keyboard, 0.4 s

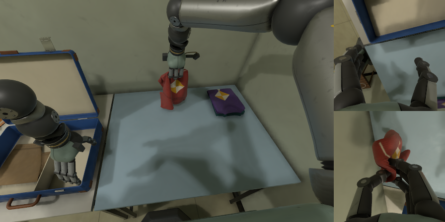R 36 403 594, -3 95 32, 12 32 -94, 0, tips 0 -4 141, 23 3 144, 0 14 147, -23 1 142. L -300 500 201, 0 100 0, 19 0 98, 122, tips 0 71 145, 23 -69 147, 0 -69 147, -23 -69 147. Base. Head -7 49. Camera 1431, 0 75 66, 100 0 0

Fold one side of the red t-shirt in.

R> d24 f28 s16 x1
